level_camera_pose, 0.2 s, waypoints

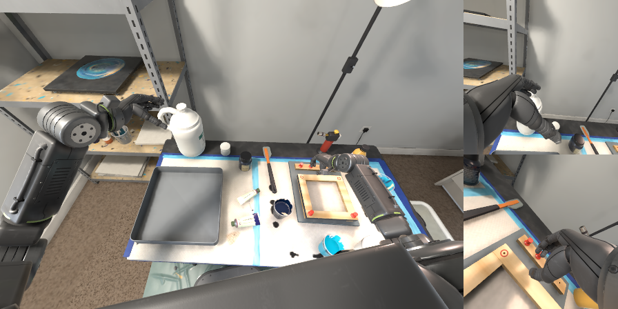R 383 662 425, -1 100 -1, -16 1 99, 29, tips 12 19 104, 20 60 105, 6 61 105, -8 34 55, -18 32 50. L -195 314 387, 72 63 30, 29 11 -95, 81, tips 13 10 103, 18 -89 104, 3 -89 105, -11 -90 102, -24 -88 86. Base. Head -10 53. Camera 753, 0 79 61, 100 0 0
R596665356499600499484501599029t500500500i500500500m500500500r500500500l500500500 L451579347572563530529511405081t500500500i500500500m500500500r500500500l500500500 B500500500 E500500

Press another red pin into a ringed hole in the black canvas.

R600668368500600500493500600030i500501500
